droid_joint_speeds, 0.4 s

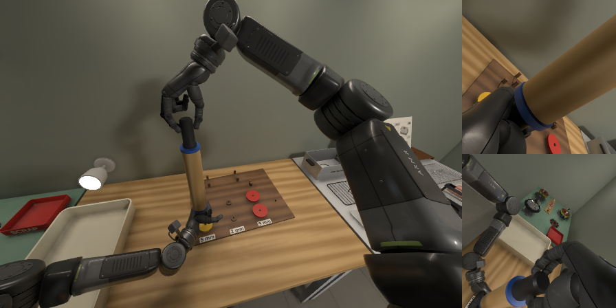R joints 110 22 -75 73 123 -85 -28, 448 -6 477, -4 0 -100, 1 100 0, 27, tips 15 25 124, 24 68 126, 6 67 125, -10 40 66, -22 39 60. L joints 58 30 -106 104 135 48 25, 450 -64 122, 26 -96 -8, -95 -27 14, 5, tips -12 -15 119, 20 -36 71, 6 -35 70, -9 -31 66, -20 -30 63. Torso joints 359. Base. Head -15 36. Camera 82 -22 647, 78 -21 -59, -26 -97 0

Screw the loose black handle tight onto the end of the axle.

[0.48, 0.15, -0.49, 0.63, -0.70, 0.39, 2.13, 0.90, 0.005, 0.040, -0.016, -0.002, -0.016, -0.007, 0.000, -0.012, -0.008, 0.000, 0.000, -0.006, 0.001, -0.001, -0.004, 0.00, 0.00, 0.00, -0.01, 0.00, -0.01, 0.01, 0.93, 0.000, 0.000, 0.000, 0.000, 0.000, 0.000, 0.000, 0.000, 0.000, 0.000, 0.000, 0.000, 0.000, 0.000, 0.000, 0.000, 0.000, 0.000, 0.000, 0.00, 0.00]
